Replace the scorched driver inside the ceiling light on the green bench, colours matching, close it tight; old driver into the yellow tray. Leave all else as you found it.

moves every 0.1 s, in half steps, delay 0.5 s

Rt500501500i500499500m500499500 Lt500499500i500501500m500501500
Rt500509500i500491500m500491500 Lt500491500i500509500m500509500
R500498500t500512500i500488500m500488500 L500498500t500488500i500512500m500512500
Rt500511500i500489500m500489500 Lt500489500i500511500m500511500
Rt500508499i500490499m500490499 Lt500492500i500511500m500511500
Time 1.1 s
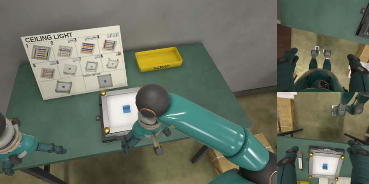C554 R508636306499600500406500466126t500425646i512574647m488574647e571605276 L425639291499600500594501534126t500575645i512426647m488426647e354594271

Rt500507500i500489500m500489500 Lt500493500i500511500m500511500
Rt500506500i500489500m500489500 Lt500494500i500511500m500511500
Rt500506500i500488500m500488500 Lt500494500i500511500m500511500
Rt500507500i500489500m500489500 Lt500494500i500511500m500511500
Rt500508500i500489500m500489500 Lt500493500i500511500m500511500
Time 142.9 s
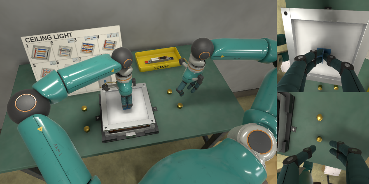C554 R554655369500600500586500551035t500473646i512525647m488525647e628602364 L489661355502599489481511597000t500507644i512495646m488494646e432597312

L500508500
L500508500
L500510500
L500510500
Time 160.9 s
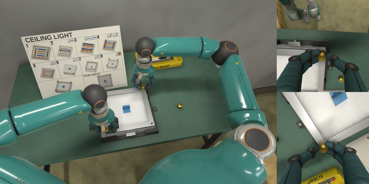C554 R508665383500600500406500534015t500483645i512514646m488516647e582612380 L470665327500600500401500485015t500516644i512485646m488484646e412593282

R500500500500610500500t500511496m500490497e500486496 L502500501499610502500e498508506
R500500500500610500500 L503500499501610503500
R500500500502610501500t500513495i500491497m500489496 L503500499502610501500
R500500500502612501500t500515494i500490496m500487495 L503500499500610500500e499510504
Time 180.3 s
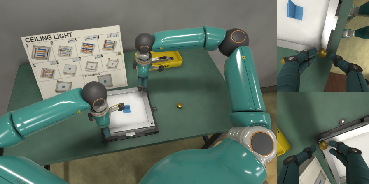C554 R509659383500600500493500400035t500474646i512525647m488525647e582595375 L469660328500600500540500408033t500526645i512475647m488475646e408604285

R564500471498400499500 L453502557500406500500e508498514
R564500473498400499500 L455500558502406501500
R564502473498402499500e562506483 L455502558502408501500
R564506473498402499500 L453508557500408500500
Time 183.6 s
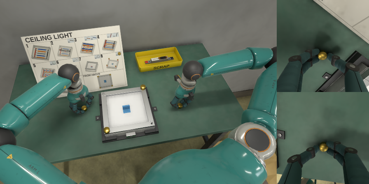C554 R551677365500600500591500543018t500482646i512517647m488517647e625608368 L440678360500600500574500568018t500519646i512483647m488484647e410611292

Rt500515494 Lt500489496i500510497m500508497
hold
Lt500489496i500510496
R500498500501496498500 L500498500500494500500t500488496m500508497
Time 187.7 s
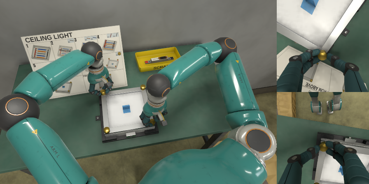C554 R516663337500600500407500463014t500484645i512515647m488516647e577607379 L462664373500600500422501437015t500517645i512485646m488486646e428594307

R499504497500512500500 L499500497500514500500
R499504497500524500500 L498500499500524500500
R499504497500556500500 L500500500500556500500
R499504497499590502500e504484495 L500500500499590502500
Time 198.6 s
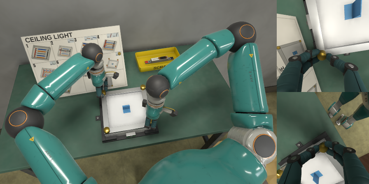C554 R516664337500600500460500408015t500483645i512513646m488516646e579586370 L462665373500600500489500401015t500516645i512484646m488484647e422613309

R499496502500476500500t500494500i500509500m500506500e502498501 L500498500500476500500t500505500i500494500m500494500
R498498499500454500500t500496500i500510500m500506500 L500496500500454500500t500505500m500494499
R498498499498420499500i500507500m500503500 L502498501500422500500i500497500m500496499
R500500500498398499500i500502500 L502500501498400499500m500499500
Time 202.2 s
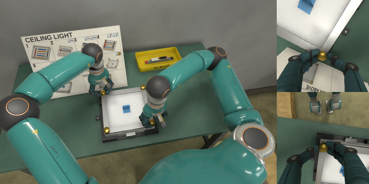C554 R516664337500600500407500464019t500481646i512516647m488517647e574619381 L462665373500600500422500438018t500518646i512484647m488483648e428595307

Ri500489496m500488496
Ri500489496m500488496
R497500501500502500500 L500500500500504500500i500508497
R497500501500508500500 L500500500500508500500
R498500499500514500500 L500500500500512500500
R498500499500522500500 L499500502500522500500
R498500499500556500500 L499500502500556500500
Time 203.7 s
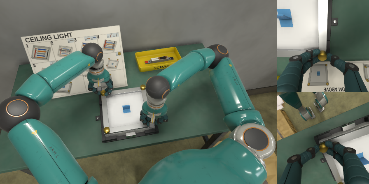C554 R516664336500600500403500526015t500483645i512514646m488516646e575616380 L462665373500600500400500497015t500517645i512485646m488484647e427598307

R501500498502608501500e502478494 L502500501500610500500
R503500499502610501500 L503500499500612500500
R503500499502610501500 L503500499502610501500t500488496m500510497
R503500499501610503500e507476494 L503500499501608503500m500509497e499508502
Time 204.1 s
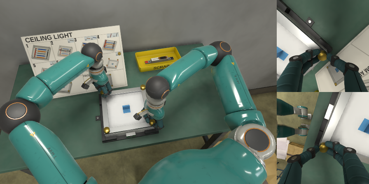C554 R515664336500600500454500589014t500484645i512514646m488516646e576611379 L462665373500600500430500571015t500517645i512485646m488484647e425601308

R503500499499610502500 L503502499501610503500t500487495i500509497m500510497
R503500499500610500500e507472492 L503502497500612500500t500488495i500508497m500509497
R503500499500610500500 L503500497500610500500t500487495m500510497
R503500499502610501500 L501500496500610500500t500486494i500510496m500511496e496508499
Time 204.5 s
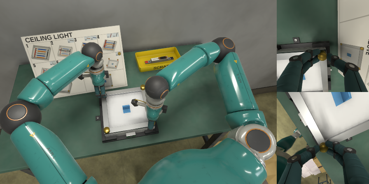C554 R515664336500600500544500590014t500484645i512514646m488516647e576605378 L462665374500600500515500599015t500517645i512485646m488485647e424606309

R503500497502610501500 L501502496499610502500t500484494i500511496m500512496
R501500496502610501500 L501502496500610500500t500484493m500513495
R501500498500610500500e502476490 L500502496500610500500
R501500496500610500500m500487495 L500500496500610500500i500512495
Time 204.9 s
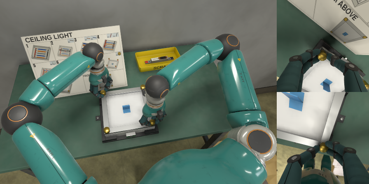C554 R515664337500600500592500539014t500484645i512514646m488516647e577601377 L462665374500600500577500564015t500517645i512485646m488485647e424607309

R501500496502610501500 L500500496502610501500
R501500496502610501500e503472486 L498502495500610500500e494504500
R501500498502610501500 L497502497499610502500
R501500498502610501500 L497500497499610502500
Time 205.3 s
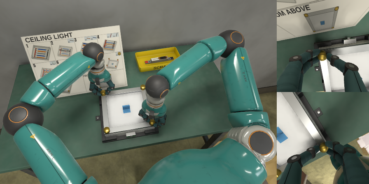C554 R515664337500600500591500458014t500484645i512514646m488516646e578597375 L463665374500600500599500487015t500517645i512485646m488485647e423609309

R501500498502604501500 L497502497500604500500
R501500498502574501500 L497502497500576500500
R500500500502544501500t500511496i500492497m500490496 L498500499500544500500t500489496i500509497m500510497
R500500500500528500500t500504499i500497499m500497499e500488494 L498502499500526500500t500496499i500503499m500504499
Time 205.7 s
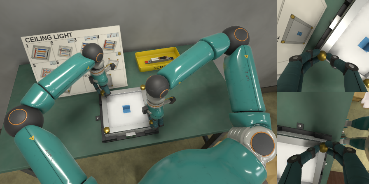C554 R516664337500600500530500405014t500484645i512514646m488516646e579591373 L463665373500600500558500418014t500516645i512485646m488484647e423611309

R500500500500518500500t500499500i500501500m500501500 L498500499500518500500t500501500i500499500m500499500
R500498500500502500500t500498500i500502500m500502500 L498500499499504502500t500502500i500498500m500498500
R500498500500488500500t500497500i500503500m500503500 L500500500499488502500t500503500i500498500m500497500
R498498499500478500500t500496500i500504500m500504500 L500498500500478500500t500504500i500497500m500496500
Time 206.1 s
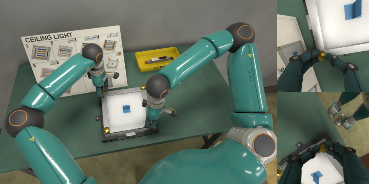C554 R516664337500600500461500408014t500484645i512514646m488516646e579587370 L462665373500600500489500401014t500516645i512485646m488484647e422613309

R498496499500468500500t500495500i500508500m500506500 L500496500501468498500t500506500i500494500m500494500
R499498502498438499500m500504500 L500496500501436498500e501490498
R499500502498406499500i500504500 L502498501498406499500m500498499
R498500499498390499500e498522512 L502500501498392499500
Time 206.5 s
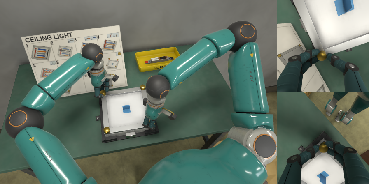C554 R516664337500600500450500413019t500481645i512516647m488518647e579585370 L462665373500600500478500402019t500518645i512482647m488482647e422613310

R498500499498388499500 L502500501500390500500
R498500499498388499500 L500500500500388500500e503488499
R498500499498388499500 L502500501500388500500
R499500497500388500500e495520509 L501500503501388498500
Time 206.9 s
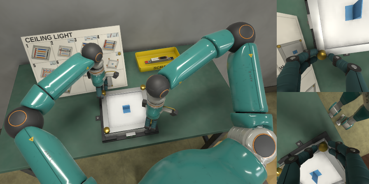C554 R516664337500600500485500401030t500476645i512523647m488523647e579589372 L462665373500600500516500401030t500524645i512477647m488476647e422612309

R499500497500390500500 L501500503501390498500
R499500497498388499500 L499500502500388500500e504486500
R501500498498390499500 L499500502498388499500
R501500498498388499500 L500498500498388499500
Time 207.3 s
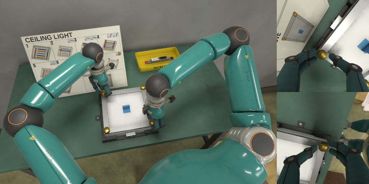C554 R515663337500600499564499423031t500476645i512523647m488524647e579595374 L462665373500600500584500445031t500524645i512476647m488477646e423610309

R500502500499388497500e497518507 L500500500500390500500
R500500500498388499500 L499500502500388500500e503486497
R501500498500388500500 L497500501501388498500
R501500498500390500500 L499500502501388498500
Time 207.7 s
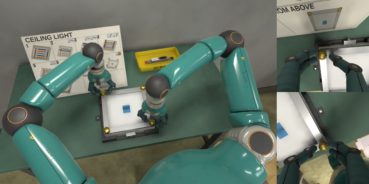C554 R515663336500600500600500495031t500476645i512523647m488524647e578599376 L463665373500600500597500525031t500524645i512476647m488477646e424607309

R501500498498388499500 L498500499500388500500e503486497
R500500500498390499500 L498500499498390499500
R502500501499388497500e494520504 L498498499499390497500
R502500501499388497500 L500500500500390500500
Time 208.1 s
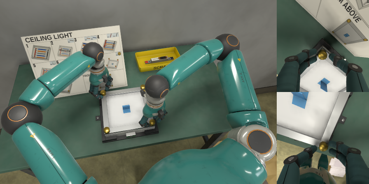C554 R515663336500600500571500571031t500476645i512523647m488524647e577604378 L462665373500600500546500589031t500524645i512476647m488477646e424605309

R500500500498390499500t500504500i500496500m500496500e499520504 L498500499500388500500t500496500i500504500m500503500e507480498
R502502501498390499500t500505500i500495500m500495500 L500502500499388497500i500505500m500504500
R502504501500394500500i500495500m500495500 L500502500501396498500t500496500i500505500
R500504500500426500500t500505500i500495500m500495500 L501504498500428500500t500496500i500505500m500504500
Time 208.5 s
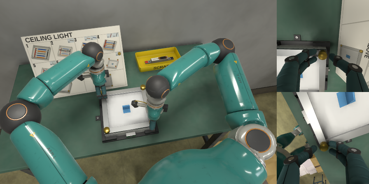C554 R515663336500600500505500600031t500476645i512523647m488524647e576609379 L462665373500600500475500597031t500524645i512476647m488477646e425603308

R500502500500464500500t500505500i500495500m500495500 L500502500500462500500t500496500i500505500m500504500
R500502500500484500500t500505500i500495500m500499500e501498498 L500502500500482500500t500496500i500505500m500504500
R500502500500490500500t500499500i500495500m500501500 L500500500500490500500t500501500i500505500m500504500
Rt500506497i500496498m500495498 Li500500499m500501501
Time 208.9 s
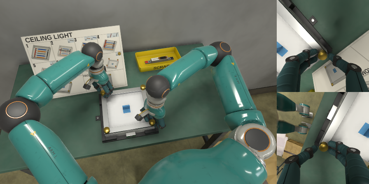C554 R516663336500600500429500571025t500479645i512521647m488521647e575613380 L462665373500600500411500546026t500522645i512479647m488479646e426600308

Rt500512495i500492497m500489497 Lt500493498i500505498m500503499
Lt500486495i500508496m500507497
Ri500493497m500491497 Li500509497
Rt500513494i500491496m500489496 Lt500486494i500511496m500509496
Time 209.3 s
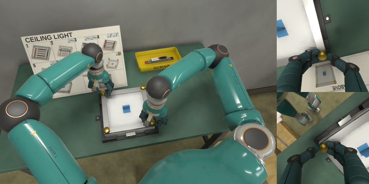C554 R516664336500600500408500539018t500482646i512516647m488518647e575615380 L462666373500600500400500510018t500519646i512484647m488483646e426599307

R500500500500502500500t500519491i500487494m500485494 L501500498500504500500t500480491i500516494m500515494
R500500500500508500500t500520491m500484494 L501500498500508500500t500479490i500517493
R500500500500514500500i500487495 L500500500500512500500t500478490i500517493m500516494
R500500500500522500500 L500500500500522500500t500476488i500519492m500518493
R500500500500556500500 L500500500500558500500t500474487i500521491m500519492
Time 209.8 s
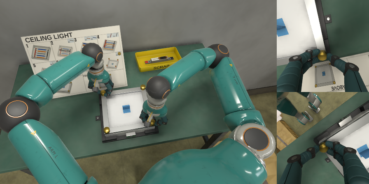C554 R516664336500600500408500538015t500483645i512515646m488517647e575616380 L462666373500600500400500509016t500517645i512485646m488484646e426599307

R500500500500592500500e504476495 L500500500499592502500t500474486m500519491
R500500500502608501500t500521490i500486494m500482493 L502500501499608502500m500520491e500508504
R500500500502612501500t500523489i500484493m500480492 L503500499499612502500t500473486i500522490
R500500500502612501500t500526486i500481491m500478490 L503500499500612500500
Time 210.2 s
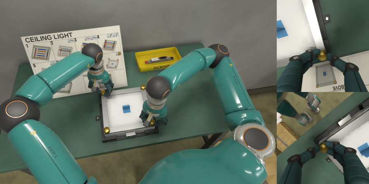C554 R516664336500600500411500545014t500484645i512514646m488516646e575615380 L462666373500600500401500516014t500517645i512485646m488485646e426599308

R500500500500610500500t500527486i500480491m500477490 L503500499500610500500
R502500501501612503500 L503500499502610501500
R502500501502612501500e507474494 L503500499502612501500
R502500501502612501500 L501500498499612502500
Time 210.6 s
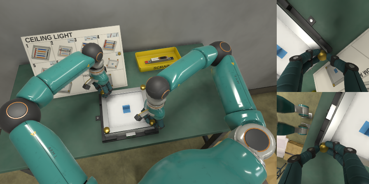C554 R516664336500600500449500586014t500484645i512514646m488516646e575611380 L462666374500600500426500567014t500516645i512486646m488485646e426601308

R503500499502610501500 L501500498499610502500e498506499
R503500499500610500500 L501500496502610501500
R503500499500608500500e507472492 L501500496502608501500
R503500497502586501500 L501500498500586500500
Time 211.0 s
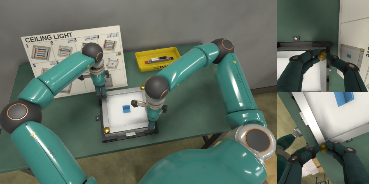C554 R515664336500600500530500595013t500485645i512514646m488516646e576608379 L462666374500600500500500600014t500516645i512486646m488485646e424605309

R503498497502562501500 L501500498500564500500
R503500497500552500500 L501500498500554500500
R503500497500550500500 L501500498500552500500
R501498496500550500500 L501500498500550500500
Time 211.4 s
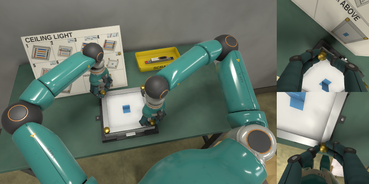C554 R515664337500600500595500531013t500485645i512514646m488516646e577601377 L463666373500600500581500559014t500516645i512486646m488486646e424607309

R501500496500550500500 L501500498500550500500
R501500496500550500500 L501500498500550500500
R501500496502550501500 L501500498502550501500
R501500496502550501500e503482493 L501500498502550501500e496498499
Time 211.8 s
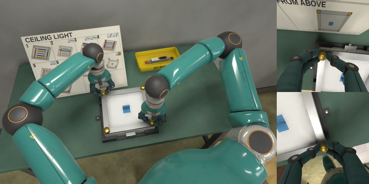C554 R515664337500600500599500488013t500485645i512513646m488516646e578599376 L463666373500600500598500518014t500516645i512486646m488486646e423609309

R501500496500550500500 L501500498500550500500
R501500496500550500500 L501500498500552500500
R501500496500548500500 L501500498500550500500
R501500496500538500500 L501500498500538500500
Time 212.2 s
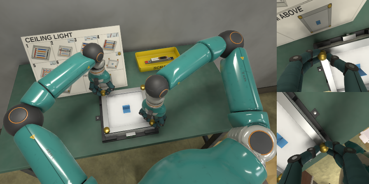C554 R515664337500600500585500448013t500485645i512513646m488516646e578597375 L463666373500600500597500476013t500516645i512485646m488485646e423610309

R500498496500524500500 L501500498500524500500
R500498496500510500500
hold
hold
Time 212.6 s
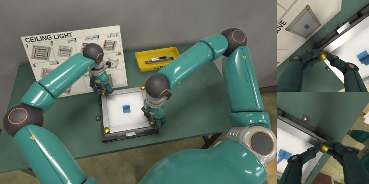C554 R515664337500600500560500420013t500485645i512513646m488516646e579594374 L463666373500600500581500441014t500516645i512485646m488485646e423611309

R500500500i500482492m500477489
hold
hold
hold
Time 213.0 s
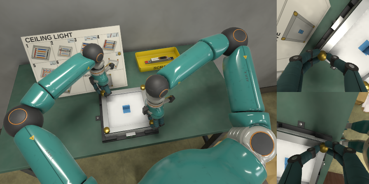C554 R516664337501600500547499412013t500485645i512513646m488516646e579593374 L463666373500600500571500430014t500516645i512485646m488485646e423611309

Rt500517493i500489496m500485495 Lt500483493i500514495m500513495
Rt500503499i500498499m500497499 Lt500497499i500503499m500502499
Rt500499500i500501500m500501500 Lt500501500i500499500m500499500
Rt500498500i500502500m500502500 Lt500503500i500498500m500498500
Rt500497500i500503500m500503500 Lt500504500i500498500m500497500
Rt500497500i500504500m500503500 Li500498500m500497500
Rm500503500 Li500498500m500497500
Ri500504500 Li500498499
Rt500499500i500503500m500501500
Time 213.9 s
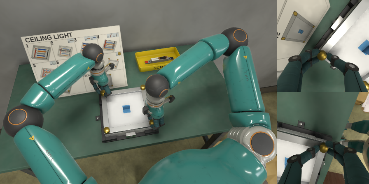C554 R516664337501600500547499412018t500482645i512515646m488519647e579594374 L463666373500600500571500430018t500518645i512482647m488483646e423611309

Rt500498500 Lt500501500i500498500m500499500
R501492498t500495500i500505500m500503500 L500492500500502500500t500505500i500495500m500495500
R499476497t500495500i500505500 L500476500
R499456497t500494500i500507500m500506500 L500456500t500507500i500494500m500493500
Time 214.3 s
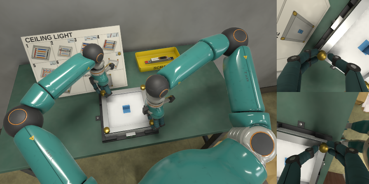C554 R516664337501600500547499412024t500479645i512519646m488522647e579594374 L463666373500600500571500430024t500521645i512480647m488480646e423611309

R501436498500502500500t500487500i500513500m500513500 L500436500t500513500i500487500m500487500
R500422500t500487500i500513500m500513500 L500420500t500513500i500487500m500487500
R500418500500500500500 L501416498
R498424499 L501424498
R498440499e506472483 L500440500
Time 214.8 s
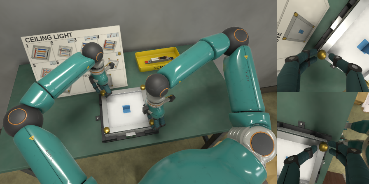C554 R515662337500600500547500412031t500476645i512523646m488524647e579593373 L463663373500600500571500429031t500524645i512476646m488476646e423610309

R500462500 L500462500
R500482500 L500482500
R500496500
hold
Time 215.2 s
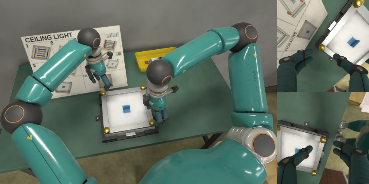C554 R515644337500600500547500412057t500462645i512537646m488537647e582585369 L462645373500600501571500429057t500538645i512463646m488463646e426602309

hold
L500500500
hold
hold
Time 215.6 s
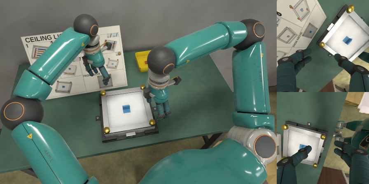C554 R515637337500600500547500412059t500461645i512538646m488538647e583582368 L463638373500600500571500429059t500539645i512462646m488462646e428600309

hold
hold
hold
hold
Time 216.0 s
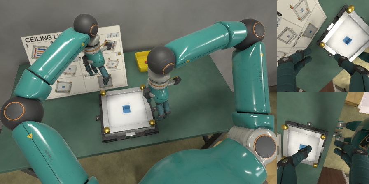C554 R515637337500600500547500412059t500461645i512538646m488538647e583582368 L463638373500600500571500429059t500539645i512462646m488462646e428600309

hold
hold
hold
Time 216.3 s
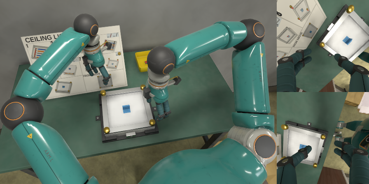C554 R515637337500600500547500412059t500461645i512538646m488538647e583582368 L463638373500600500571500429059t500539645i512462646m488462646e428599309

hold
hold
hold
hold
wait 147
done
